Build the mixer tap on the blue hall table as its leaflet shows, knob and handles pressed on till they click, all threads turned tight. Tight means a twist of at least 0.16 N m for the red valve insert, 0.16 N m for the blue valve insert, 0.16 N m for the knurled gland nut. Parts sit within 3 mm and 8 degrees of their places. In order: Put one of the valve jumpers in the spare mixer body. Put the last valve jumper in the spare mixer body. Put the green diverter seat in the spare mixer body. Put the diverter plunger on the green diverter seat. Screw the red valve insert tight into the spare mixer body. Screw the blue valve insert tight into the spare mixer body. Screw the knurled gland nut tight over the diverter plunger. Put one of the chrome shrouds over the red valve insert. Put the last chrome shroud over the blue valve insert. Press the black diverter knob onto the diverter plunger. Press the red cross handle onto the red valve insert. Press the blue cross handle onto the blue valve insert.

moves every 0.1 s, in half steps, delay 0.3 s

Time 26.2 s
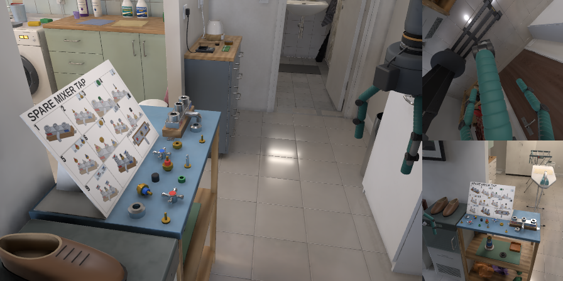C530 R590582387511599507521491597128e575483329

hold
B501500501
B505500504
B510500508
B516500512
B521500516
B526499520
B530499523
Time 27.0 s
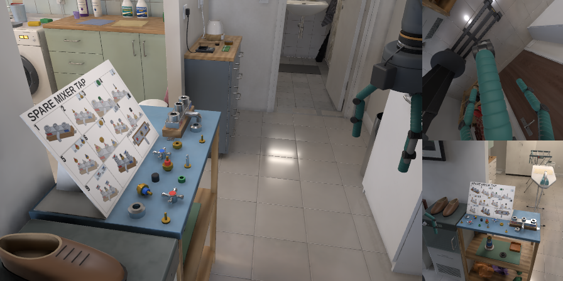C530 R589582389511599507520491598128e574483332

B535499527
B540497530
B545496534
B550495537
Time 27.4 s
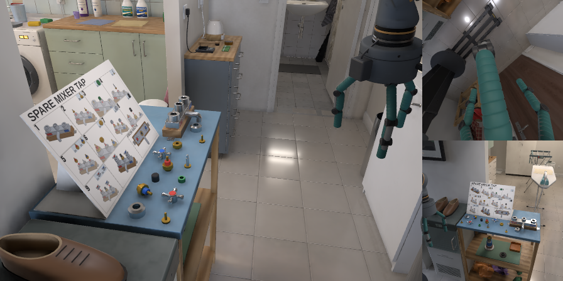C530 R582582402511599508514491599128e571483343

B554492539
B557490541
B560489544
B563486546
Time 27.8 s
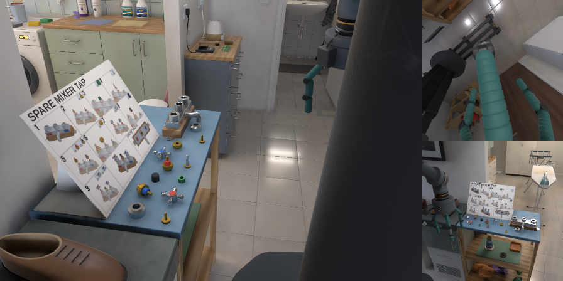C530 R571582423510599509504491599128e566483364

B565482548
B567479549
B568477550
B569474551
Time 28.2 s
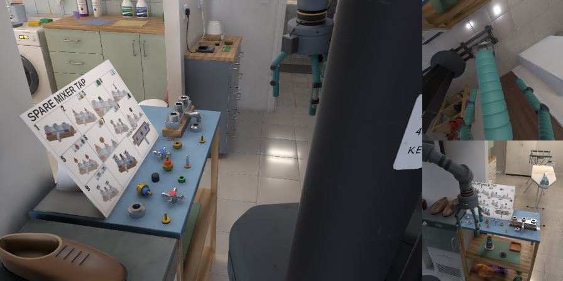C530 R557582450509599510491491599128e560483390

B569470552
B568467552
B566465551
B564464551
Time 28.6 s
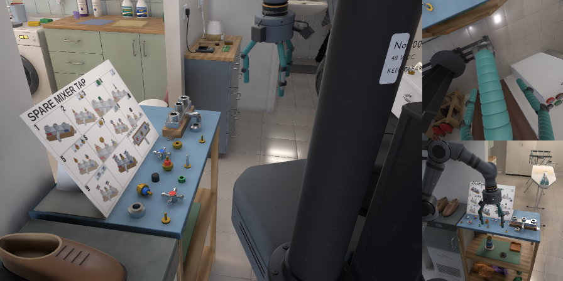C530 R539582482507599511475491596128e550483427

B561462550
B558460549
B555459548
B551459547
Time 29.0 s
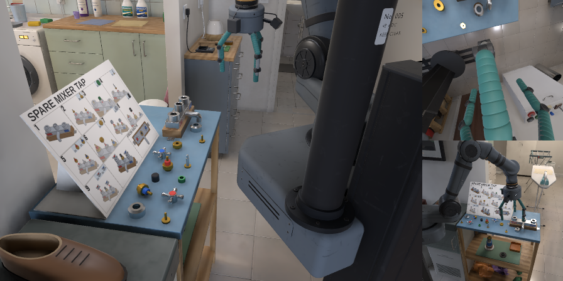C530 R525582505505599512462491592128e545483449

B547460544
B543461542
B538462539
B534463537
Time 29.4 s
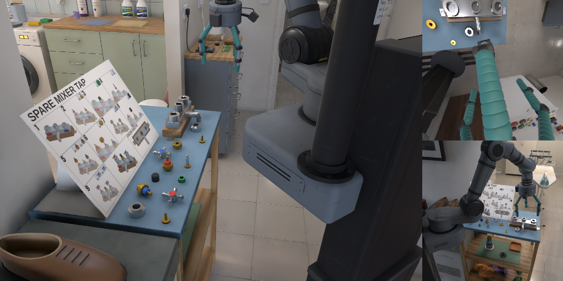C530 R511583526504599512449491586128e539483474

B531466534
B527469530
B522472527
B519475524
